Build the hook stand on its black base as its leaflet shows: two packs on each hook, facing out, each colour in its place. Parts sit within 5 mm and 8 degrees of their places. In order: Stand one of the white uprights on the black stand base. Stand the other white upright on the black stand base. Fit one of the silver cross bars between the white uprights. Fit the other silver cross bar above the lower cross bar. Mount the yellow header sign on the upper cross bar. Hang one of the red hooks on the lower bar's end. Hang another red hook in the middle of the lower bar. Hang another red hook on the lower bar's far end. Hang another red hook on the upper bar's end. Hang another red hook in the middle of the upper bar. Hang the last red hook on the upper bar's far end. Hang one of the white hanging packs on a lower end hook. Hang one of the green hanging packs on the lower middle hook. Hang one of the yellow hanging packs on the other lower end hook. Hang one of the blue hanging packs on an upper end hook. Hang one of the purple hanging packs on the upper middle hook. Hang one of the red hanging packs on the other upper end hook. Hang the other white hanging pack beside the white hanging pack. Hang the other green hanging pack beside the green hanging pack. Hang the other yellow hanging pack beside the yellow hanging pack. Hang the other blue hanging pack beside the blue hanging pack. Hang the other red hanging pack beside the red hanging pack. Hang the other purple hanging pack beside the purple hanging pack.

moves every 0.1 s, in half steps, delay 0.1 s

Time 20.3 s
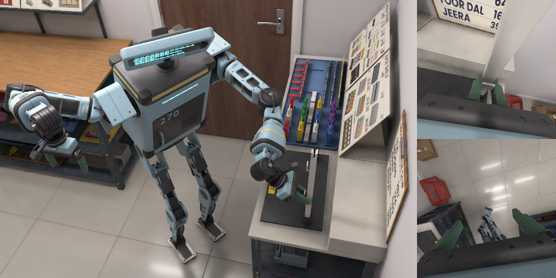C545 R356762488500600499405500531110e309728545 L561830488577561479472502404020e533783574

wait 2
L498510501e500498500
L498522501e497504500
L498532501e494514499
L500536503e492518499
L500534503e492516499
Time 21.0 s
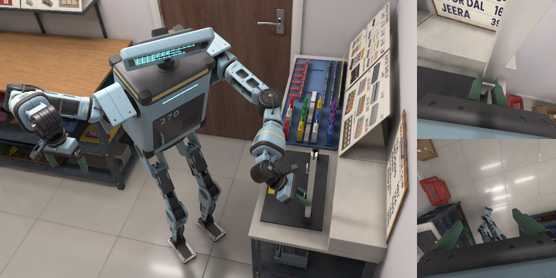C545 R356762488500600499405500531110e309728545 L561833488577561479472501404020e532785574

L500524503
L500514503
hold
L500504503501500502500
hold
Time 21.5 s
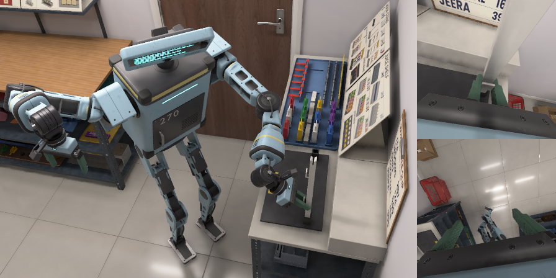C545 R356761488500600499405500531110e309728545 L561839488577560478472501404020e531787573

hold
L500506503501500502514
hold
L501504502
hold
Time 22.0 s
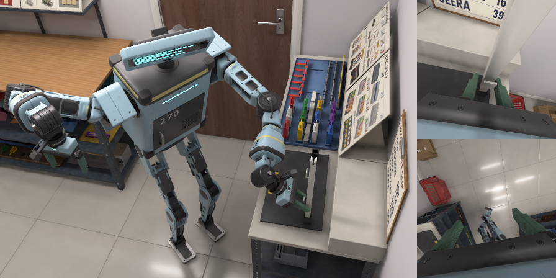C545 R356762488500600499405500531110e309728545 L561840489576561479472502404034e531788574

hold
hold
hold
L478484507
L455468514
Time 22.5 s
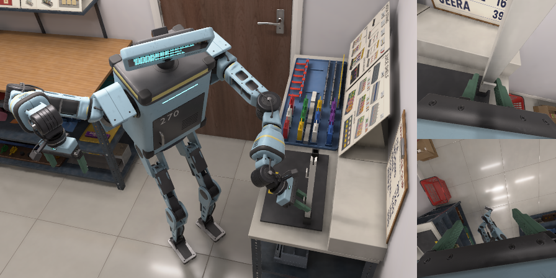C545 R356761488500600499405500531110e309728545 L560840489576561479472502404034e531788574

L446462518500498503500
L452470526499496506494
L474482535496492515500
L495494544494488522500e537494532
L512504552493484528500e544498542
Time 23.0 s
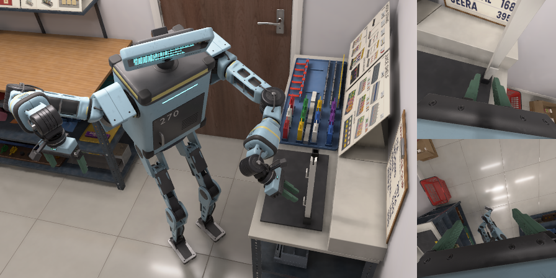C545 R356762488500600499405500531110e309728545 L549832494573565480474499403028e536785577

L518506557491482532500e547504549
L520510560493482533500
L520506560493482533500
L521506564493480533500
L522504566491480532500
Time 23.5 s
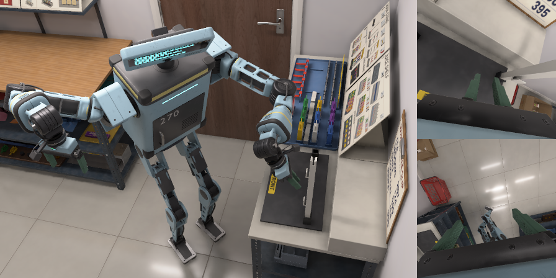C545 R356761488500600499405500531110e309728545 L554834511553584485495485401028e548786591

L524504567491480532500
L524502572491478532500e538502579
L528498579491478532500
L531494584491478532500
L532492589493478530500
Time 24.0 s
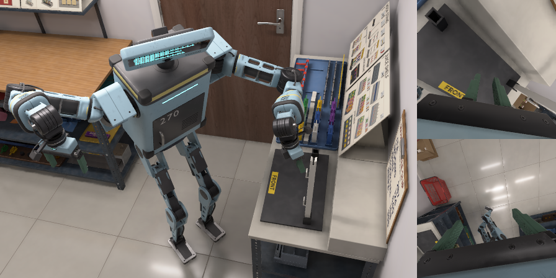C545 R356761488500600499405500531110e309728545 L560834531529594485520479404028e558788612

L532488589493476528500
L528488579492476529500
L524490567493478530500
L517492555493478530500e504486568
L515494549491478532500
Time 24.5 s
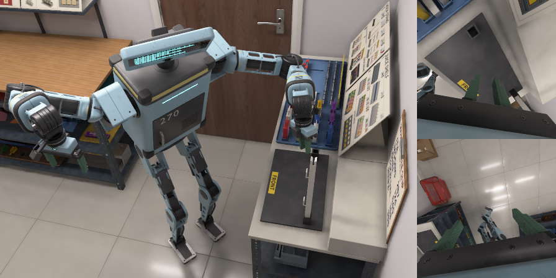C545 R356761488500600499405500531110e309728545 L566831551509598482543480412028e563788637

L513494543491478532500
L510496540491480532500
L508494534490480530500
L509494531491480532500
L506494528492482529500
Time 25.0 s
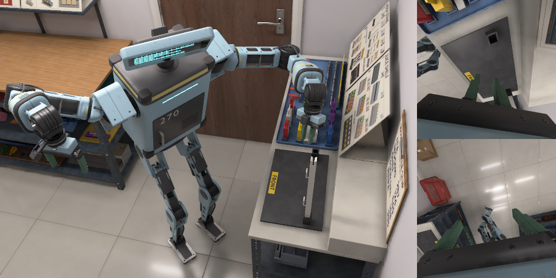C545 R356761488500600499405500531110e309728545 L569830563483594472566490426028e562785652

L504494522492484526500
L503498518494488522500
L503498510495492514500
L502500506498496507500
hold
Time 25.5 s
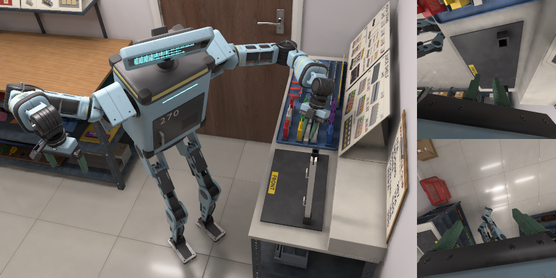C545 R356761488500600499405500531110e309728545 L570828568470588464576499435028e560784660

L500500500
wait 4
L497502500
hold
hold
hold
B500502502
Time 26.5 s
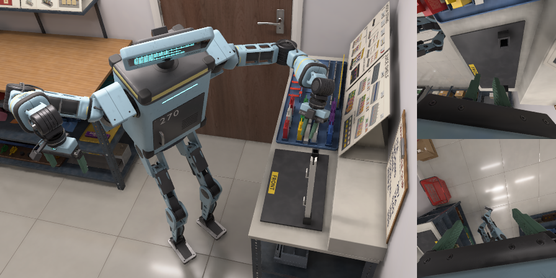C545 R356761488500600499405500531110e309728545 L570829568469588463576500435028e560784660

B499506508
B497512517
B496518525
B495523532
B493527539
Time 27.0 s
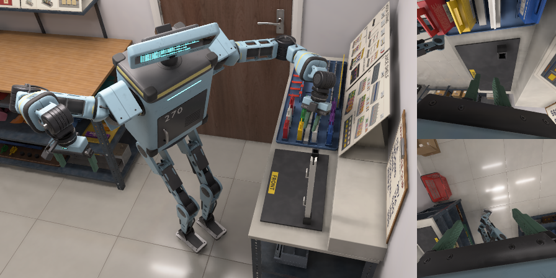C545 R367762488500600499403500526110e315728543 L576829581471588461580500439028e561784670

B492531544
B492534547
B491535549
B491534549
B491533548
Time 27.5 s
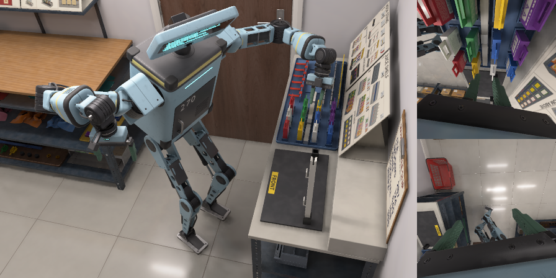C545 R399761495500600499400500509110e338728540 L589829622478587457589500454028e559784705

L499498498 B492532545
B493529540
B495524534
B496519528
B497514520
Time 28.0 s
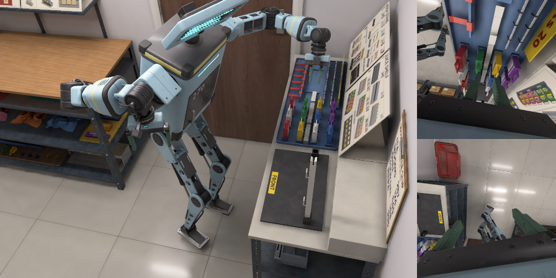C545 R424761505500600499400500494110e360728540 L595829657484587454594500467028e552784739

B498507511
hold
hold
hold
hold
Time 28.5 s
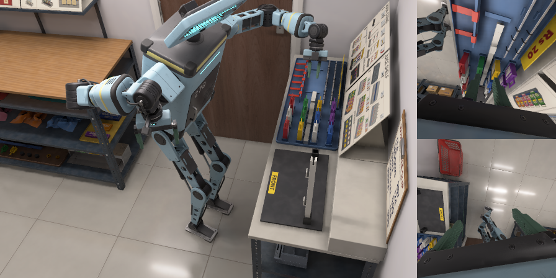C545 R430762507500600499400500491110e365728541 L595828666486588454596500471028e549784746

hold
hold
hold
hold
L500522497500500500503
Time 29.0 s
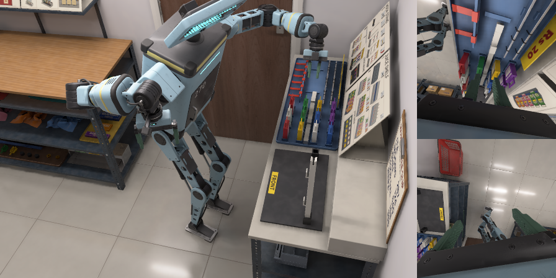C545 R431761507500600499400500491110e365728541 L595829666486588454596500471028e549784746

L501544494
L501564492
L504570489
L503570490500500503500
L501564492
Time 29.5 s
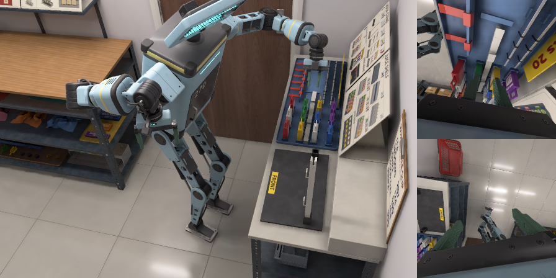C545 R431761507500600499400500491110e365728541 L596843664486587454596500471031e549788745

L502550493
L501536494
L500518497
hold
hold
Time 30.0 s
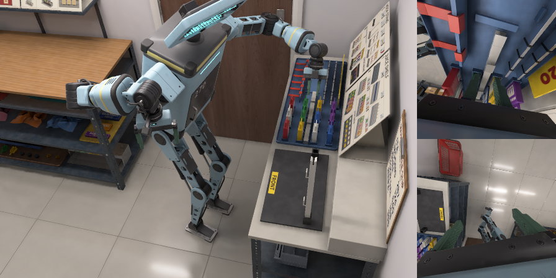C545 R431761507500600499400500491110e365728541 L596853663485587454596501471031e550793742

hold
hold
hold
L502498499
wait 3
L500520493
L499538486499502498500
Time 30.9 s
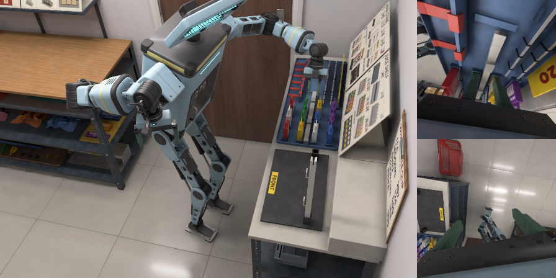C545 R431761507500600499400500491110e365728541 L596853663485587454596501471031e550793741

L495546481
L495544481
L494538482
L495528484
L498516491
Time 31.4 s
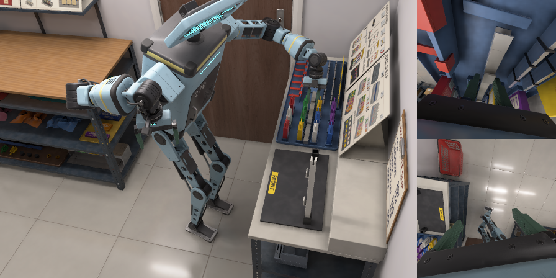C545 R431761507500600499400500491110e365728541 L595864658485587453595500470031e551799737

L499506498
hold
L500500500500500500469
hold
hold
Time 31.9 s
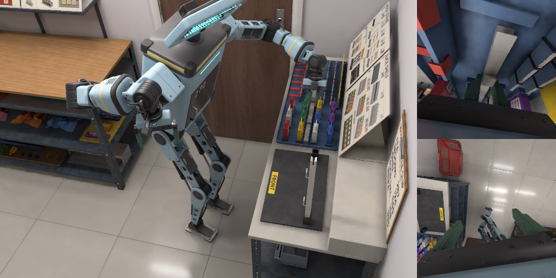C545 R431761507500600499400500491110e365728541 L595865657485587453595500470023e551800736

hold
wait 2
L501480502
L503462510
L511462532e499472521
L517478555
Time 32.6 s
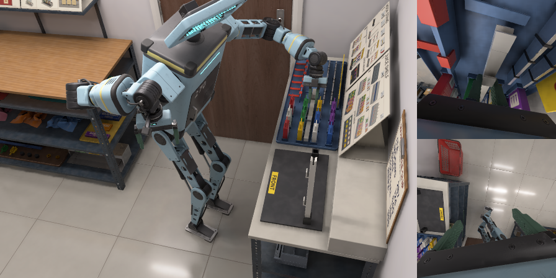C545 R431761507500600499400500491110e365728541 L595860659485587454595500470020e551798737

L526488578
L533494596
L534494605498500501500
L534494605
L533496603
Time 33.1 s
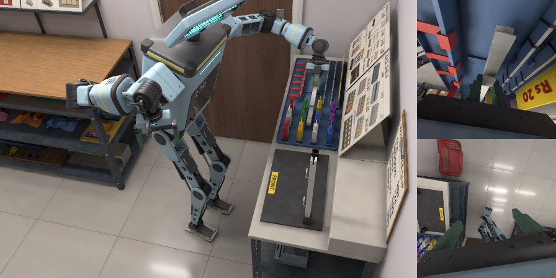C545 R431761507500600499400500491110e365728541 L603858682485587453595500469020e547792745

L533496600
L533496596
L528498587
L521508567
L514518545
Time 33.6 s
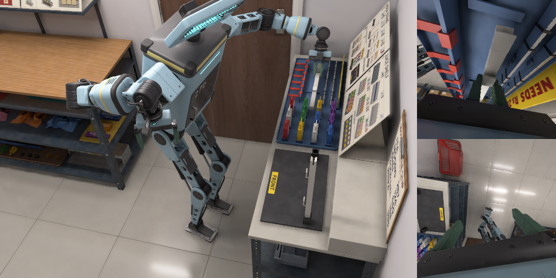C545 R431761507500600499400500491110e365728541 L611857708485587453595500470020e546790748

L509528521
L502530506
L499520498
L500506500
hold
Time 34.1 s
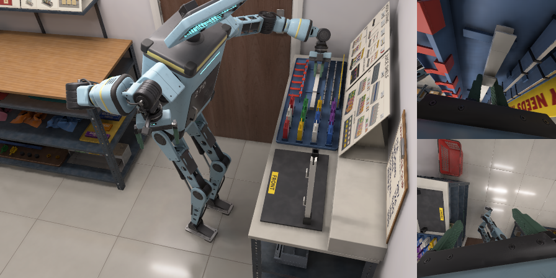C545 R431761507500600499400500491110e365728541 L612863712485587453595500469020e547793745

hold
L500502500498500501512
hold
hold
hold
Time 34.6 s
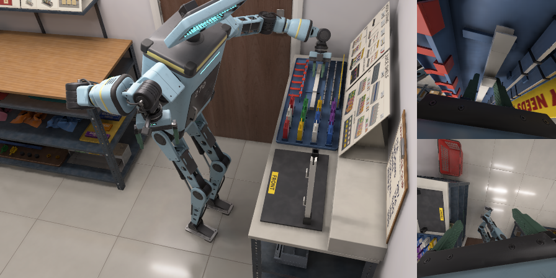C545 R431761507500600499400500491110e365728541 L612863712485587453595500469032e547794745

hold
hold
L503478510
L509458521e500472510
L507452520e501472512
L500456507498500501500
